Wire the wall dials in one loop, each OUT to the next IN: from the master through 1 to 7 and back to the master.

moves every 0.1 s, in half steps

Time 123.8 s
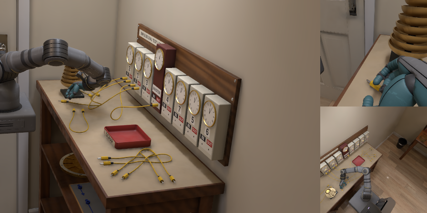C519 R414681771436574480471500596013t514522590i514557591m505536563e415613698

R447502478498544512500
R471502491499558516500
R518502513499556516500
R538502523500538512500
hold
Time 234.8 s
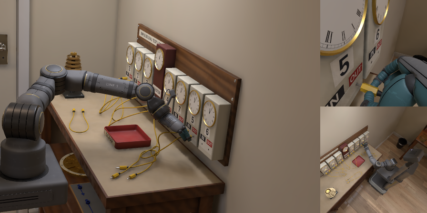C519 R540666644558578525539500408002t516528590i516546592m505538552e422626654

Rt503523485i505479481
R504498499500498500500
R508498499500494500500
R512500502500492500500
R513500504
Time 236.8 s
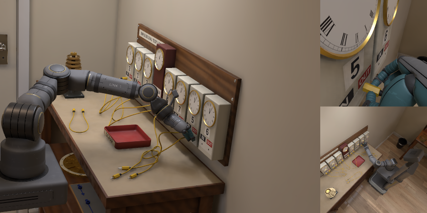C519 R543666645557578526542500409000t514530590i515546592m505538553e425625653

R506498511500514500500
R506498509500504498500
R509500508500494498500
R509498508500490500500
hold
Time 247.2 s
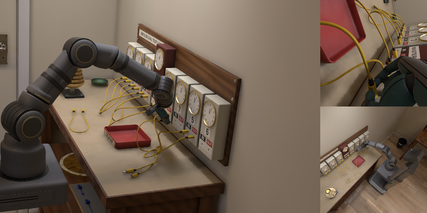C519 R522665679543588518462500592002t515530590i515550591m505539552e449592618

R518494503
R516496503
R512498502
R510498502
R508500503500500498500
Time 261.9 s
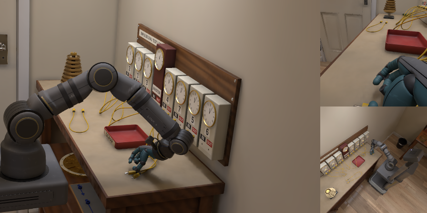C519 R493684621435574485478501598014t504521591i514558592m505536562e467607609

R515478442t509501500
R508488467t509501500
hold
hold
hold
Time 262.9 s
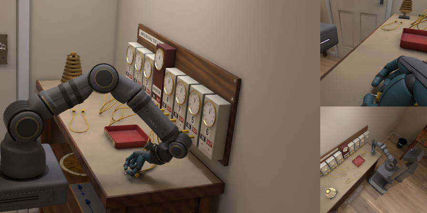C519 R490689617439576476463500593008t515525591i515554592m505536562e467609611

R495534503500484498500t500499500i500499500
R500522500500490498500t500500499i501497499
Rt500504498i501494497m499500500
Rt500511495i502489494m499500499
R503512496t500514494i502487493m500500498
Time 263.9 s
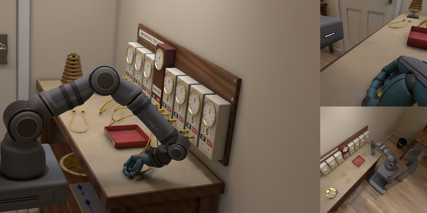C519 R489692617442577473457500590000t516534588i517542588m505538555e468611612

Ri502490495m500500498
Rt500511494m500500498
Rt500512494
Ri502489494
R500504502
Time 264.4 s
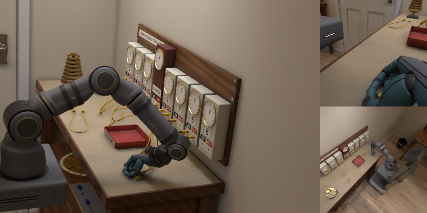C519 R489692617442577473457500590000t516534589i516542590m505538553e468611612

R496504511
R492504521t501513493
R488504530t501514492i503489492
R486504534
R486504534
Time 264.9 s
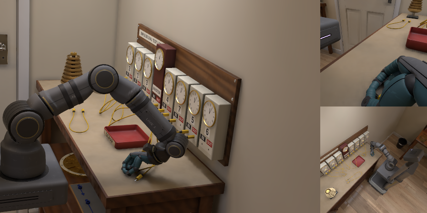C519 R488692621442577473457500590000t516533589i516541590m505538552e467610614

R486504534e491498519
R488504532
R491504527
R495504517
hold
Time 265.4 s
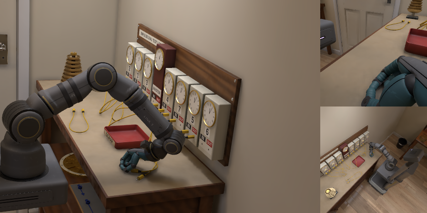C519 R486692627442577473457500590000t516533589i516541590m505538552e465609617

hold
hold
hold
R500490502t500513493i502490493
R502472498500504500500t499505497i500498497m500499503
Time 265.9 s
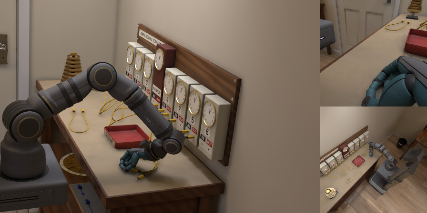C519 R485691628442577473458500591000t516534590i516541590m505538553e465609617

R513456484500518502500t499494500i499510501m500498506
R531448463499534504500t498488502i498515501m500499509
R549454444499546504500t499487503i498514502
R561462434499550504500t499491502
R556474435499544504500t500497500m500500502
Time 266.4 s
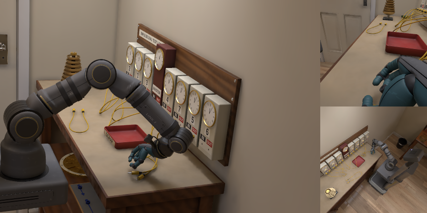C519 R493682619435575489483500599012t514522592i514557592m505537562e466605609

R546482445499536504500t500499499
R528490467500522502500e511510482
R515494484
hold
hold
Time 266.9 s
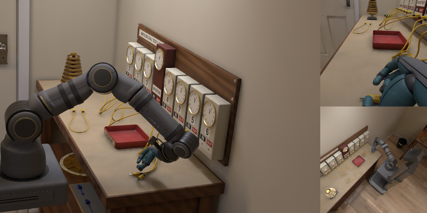C519 R498680614433574497496500600013t514522591i514557592m505536562e468607605

hold
R477518506500478500500
R457536511500456500500
R451550513500448502500
R461552511500454502500
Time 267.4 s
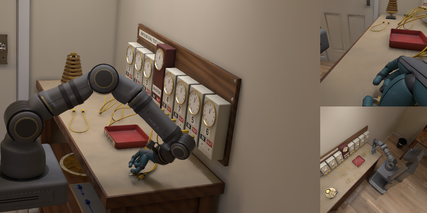C519 R492686615435574483474500597013t514522591i514557592m505536562e468608608

R477544506500472500500
R489536502
R504522501500496500500
R514512502
R521506506
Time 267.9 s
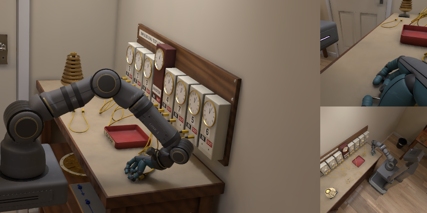C519 R491691616437574477465500594012t515522590i515557591m505536562e470612610

R523504508t499500500
R525504509
R525504509t498500500
R525504509
R523504508i499502501
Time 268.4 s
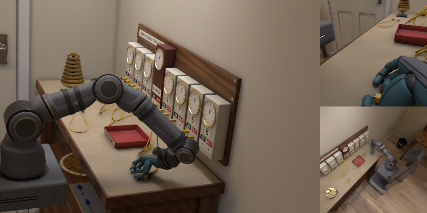C519 R496691618437574477465500594012t515522590i515556591m505536562e472616610

R517504505
Rt497500500
hold
Ri498502502
hold
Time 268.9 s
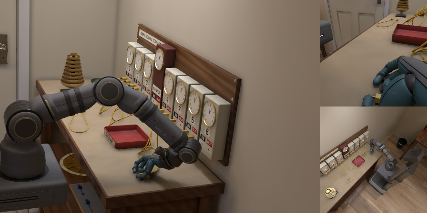C519 R497691618437574477465500594012t515522590i515557591m505536562e472618609

R502500500
R504488499t497499501
R507472495500504500500
R526458482500510500500i499502501
R544452469500516500500t501500500i500499499
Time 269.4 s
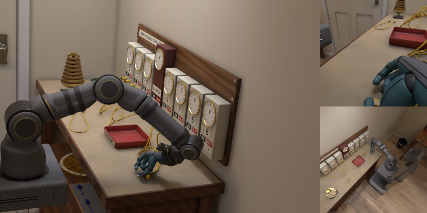C519 R500687617437574479468500595014t512521591i514559593m505536562e472616608

R556458459500520500500t502500500
R554468459500520500500
R538480472
hold
hold
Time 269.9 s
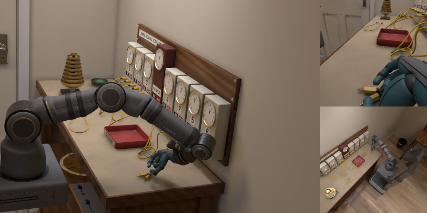C519 R508681611435574485478500598013t514521591i514558592m505536562e475619601

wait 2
Ri500501501
Rt501495506i499507508
Rt500484513i498519513
Rt502474513i499525511
Rt500474506i500521504
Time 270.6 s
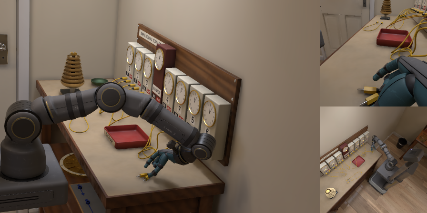C519 R508681611435574485478500598044t515502605i512580605m505536562e475620601

Rt498483500i501513499
Rt498491498
Rt498496499
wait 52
R514490492502498486500t500507501i500493501
R525482486507496471500t500513501i500487501
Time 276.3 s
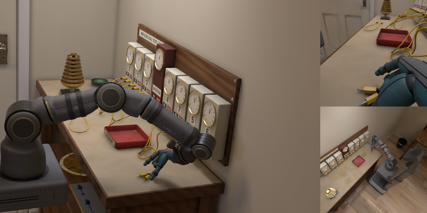C519 R509681611436575485478500597059t513490603i513587604m505536562e475619601

R536474482509494461500t500516501i500484501
R536472480510494457500t500513500i500487500
R538472480510492457500t500513500i500487500
R538472480512492457500t500514500i500487500
R538472482511492459500t500513500i500489500
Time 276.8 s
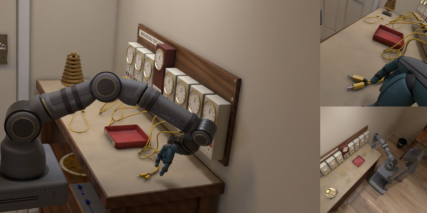C519 R517676607462592489473500596026t513512604i513565605m505536562e472610599

R535474484511494461500t500504500i500496500
R524480488507496471500t501516496i502484496m500500498
R514490492505498485500t500501500i500498500m500501500
Rt500501500i500499500
Rt501511497i501489497m500500499
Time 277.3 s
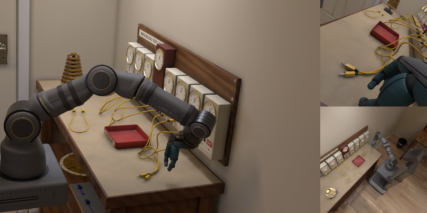C519 R523673605480598494470500595009t513523603i514553604m505537562e469606597

Rt500499501i499503501m500500501
R495500503t500506499i500495499m500500499
R476510512500496498500t499493502i499509502m500500501
R453520524501490496500e473464528
R428532538503486492500e457450535
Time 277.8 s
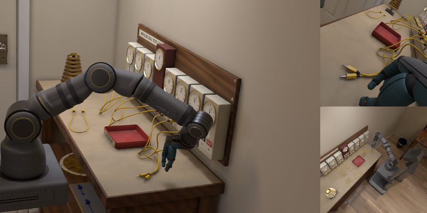C519 R520675607481598494468500595010t513523604i513555605m506537562e467603599

R415536546504484491500
R417536544503484492500
R430530536501486494500
R448522527
R462516520
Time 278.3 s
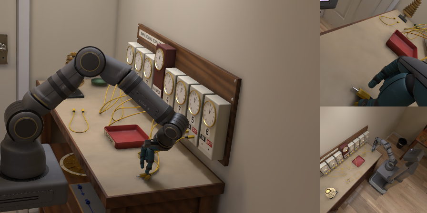C519 R505681614487599494459500591013t512521605i513557605m506537562e458594604

R477508512
hold
hold
hold
hold
R500510500502500500500
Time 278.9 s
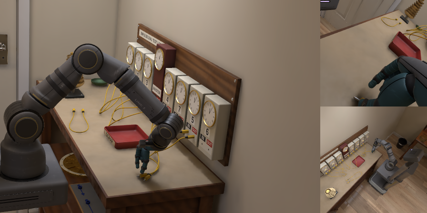C519 R501683617487599494458501591013t512521605i513557605m506537562e457593604

R500520500
R500526500
R502524500
R502520500
R502516502
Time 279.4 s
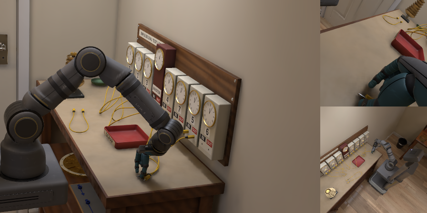C519 R501687617487599494458500591013t512521605i513557605m506537562e459595605

R504510503
R503506505
R505506505
R505506505
hold
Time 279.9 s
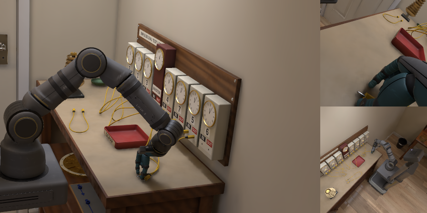C519 R502688618488599494458500591014t515520605i513557605m506537562e459595605

Rt497501500
R502506502t496501500
Rt495501499i499500500
Rt494502499
hold
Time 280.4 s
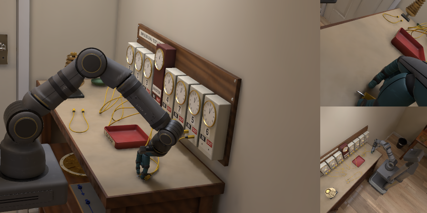C519 R502688618488599494458500591014t513521604i513557605m506537562e460595605

Rt495502500
hold
Ri500501500
R502502500
R502500500i500501500
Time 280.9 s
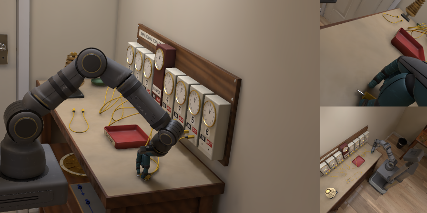C519 R502688618488599494458500591013t511522604i513557605m506537562e459595605

Rt498500500
R502500502
Rt500499500
hold
R500502500
Rt501499500
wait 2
Rt502504500i500496500
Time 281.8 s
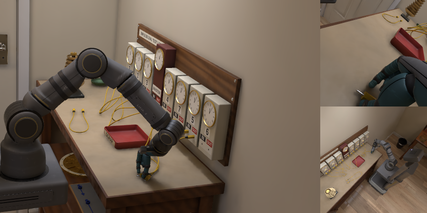C519 R502688618488599494458500591014t511521604i513558605m506537562e460596605

hold
Ri500496500
Rt501504500i500495500
Rt501504500
Rt501504500i501495500
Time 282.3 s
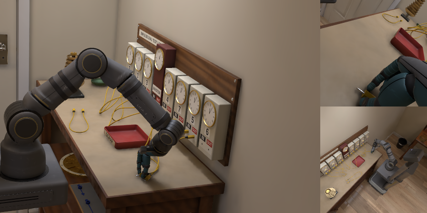C519 R502688618488599494458500591008t512524604i513552605m506537562e460596605

Rt501505500i501495500
Rt501505500i501495500
Rt501506500i501495500
Rt501504499i500497499
Rt501510497i501492497m500500498
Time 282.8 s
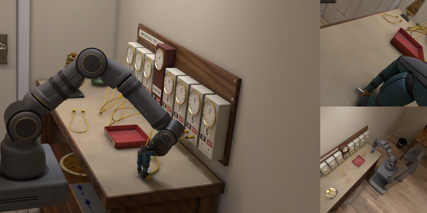C519 R502688618488599494458500591003t512526605i514547606m506537562e460595605

Rt502516494i502487494m500500497
Rt502518493i502486493
R500502500t502518494i503485494m500500497
Rm500500497
hold
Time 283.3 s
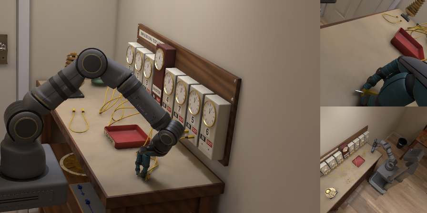C519 R502688618487599494458500591000t511529604i521545605m506537558e460596605

Ri497485493m500500497
Rt505516494
Rt508515495m500500498
Ri501485493m500500498
R500500498
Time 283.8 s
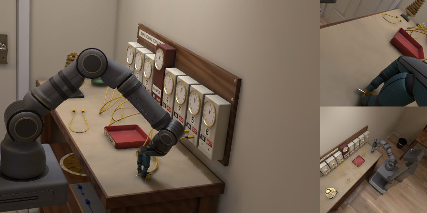C519 R502688618487599494458500591001t511528604i514546605m506537555e460596605

R500494498
R502488498m500501498
R504480499t503516495i502487495
R508474499t502511496i501492497
R510472500t501508497i501494498
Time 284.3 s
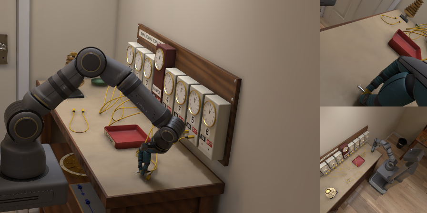C519 R503685618487599494458500591002t514528605i513547605m506538553e459595605

R510474500
R506482499t501508498m500500501
hold
hold
hold
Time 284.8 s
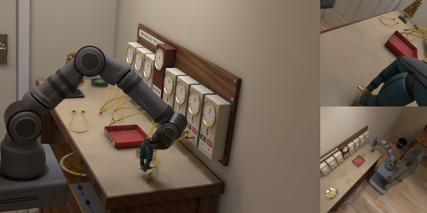C519 R504682618487599494458500591002t513528605i513547605m506538553e458594604

hold
hold
R514498488503488494500
R527494476506474487500
R543494465511462482500
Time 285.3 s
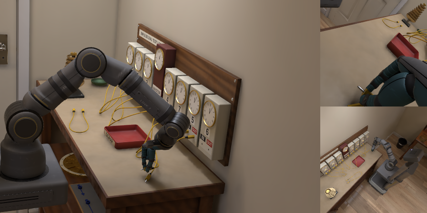C519 R506682617490599495453500588002t513528605i514547605m506538553e459595604

R551496463514456478500
R559502466516452477500t501509497i502492497
R562508473518452479500t501511497i502490497e541548487
R552518481517458483500t502512496i502488496m500500499
R541528487515468486500t502514496i501487495
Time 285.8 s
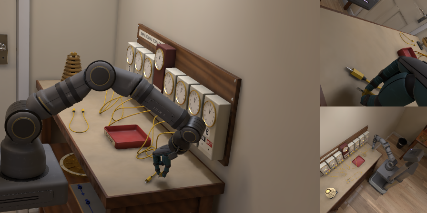C519 R519683610506599508424499565002t512528604i514547606m506538553e467603600

R524530492508480491500t503515495i502485493
R513528496t503517494i502484493
R504518499t503514495i502487494
Rt503510497i500492497
Rt504508498i501493498
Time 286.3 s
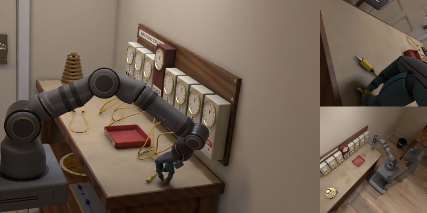C519 R522688610508599511420500561002t511528604i513547605m506538553e470608599

hold
Rm500500501
hold
hold
Rt501504499i501496499
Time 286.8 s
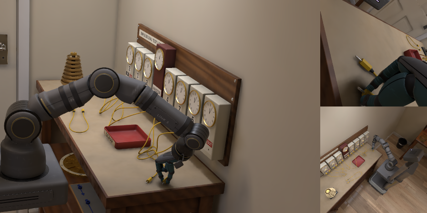C519 R522688610509599511420500561002t512528605i513547606m506538553e470608599

Rt500501500i500499500m500500499
Rt500499500i500501500
Rt500498500i499501500
Rt501498500i500502500
Rt501497500i500503500
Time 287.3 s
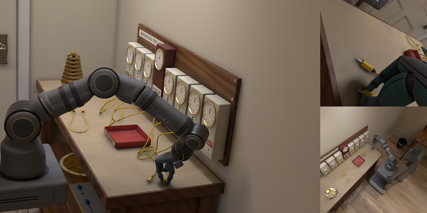C519 R522688610509599511420500561006t512525605i513549606m506538553e470608599

Rt501493500i499510499m500500502
Rt500489499i499513499m500499506
Rt500492499m500499504
Rt500496500i500506500m500499506
Rm499500505
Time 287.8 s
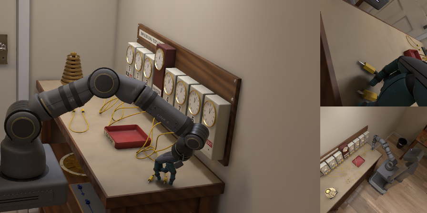C519 R522688610509599511421500561021t512516604i512562605m506537559e470608599

hold
hold
Rm500500501
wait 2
R500482500
R496466499500504500500
R486448498502522500500
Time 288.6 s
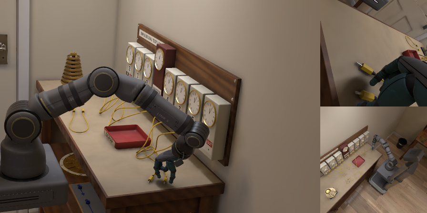C519 R522686610509599511421500561021t512516605i513563605m505537562e469606599

R474442497502544500500
R462442495500564500500
R456448494500568500500
R467464494500552502500
R480482496
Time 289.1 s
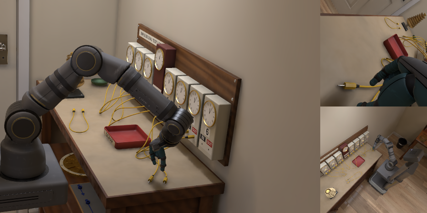C519 R515675609512599507447500585021t512516605i513563605m505537562e457591597

hold
hold
hold
hold
Rt501497500i500504500
Rt500489501i499512501
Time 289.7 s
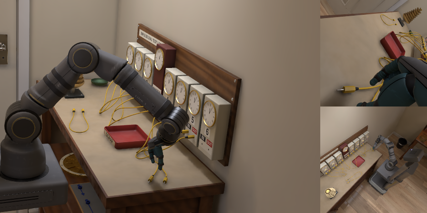C519 R514674609512599506454500589023t513515605i513565606m505537562e455590597

Rt500480500i500520500
Rt500477498i500522498
hold
Rt500490498
hold
hold
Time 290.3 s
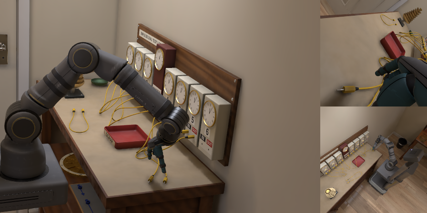C519 R514674609512599506454500589061t512490603i512589604m505537562e456590597

R520478512491528492500t500507502i500498501
R540458524482558487500t500511498i500493501
R553440534475578483500t500511496i500489497e440462528
R557438535474584487500t500512489i500488491
R559436535475584491500t500511488i500491489
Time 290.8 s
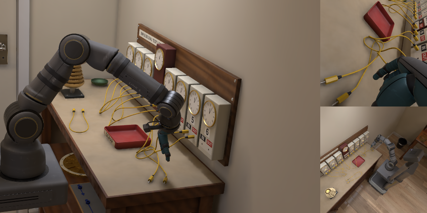C519 R521665613518598488490514599041t512502600i512576603m505537562e447585601

R559436535479584494500t501512490i501492488
R559436535483584495500t501511495i501490494
R555440534487584496500t501509498i501490497
R536454527491584494500i501491499
R513474519494584491500
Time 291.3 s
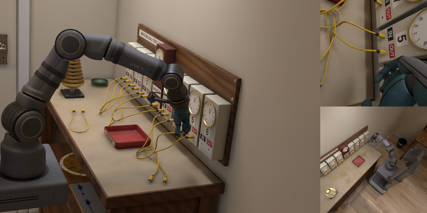C519 R532654619508594468544526586021t513517591i514563592m505537562e443584609

R479506502495584485500t500500499i500495500e447488537
R456532486491584480500t500499500i500497500
R439550477488584477500t500501500
R434556474486582475500t500503500
R434558474481582472500t500503499i500496498e422546614
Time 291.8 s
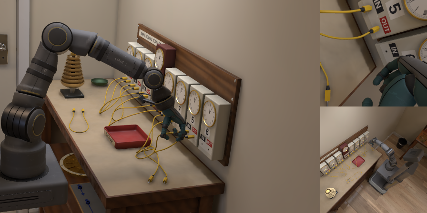C519 R525657617497592460588521541016t514519591i514557592m505537562e430583618

R436556474473584471500t500501500i500500499
R441558477467586472500t501501500i500501500
R451564481464582475500i500502501
R466578484471560482500
R482586489481536491500
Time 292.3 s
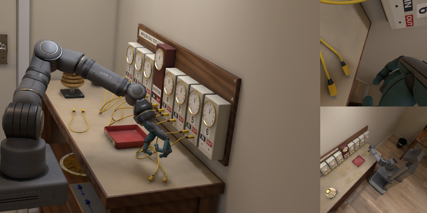C519 R512670612486584447598504480013t514521590i514557592m505537562e418606647

R493566493
hold
hold
hold
hold
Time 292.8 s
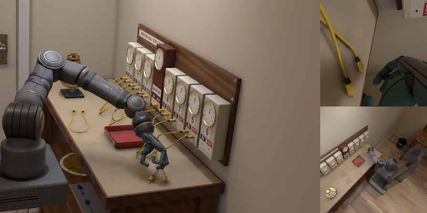C519 R510680611483581444595500470013t515521590i514558592m505537562e420613650

R500520498
R501540496
R501550496
R501544496
R500534498
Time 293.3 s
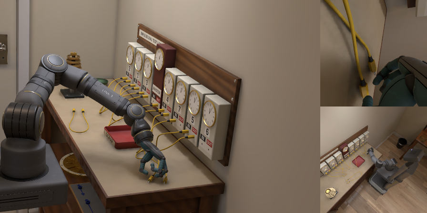C519 R510688611482581444595500470013t515521590i514558592m505537562e421617651

R500526498t500503500i500497500
R500518498t500505500i500495500
Ri500495500
R502504500i501495500
Ri501495500
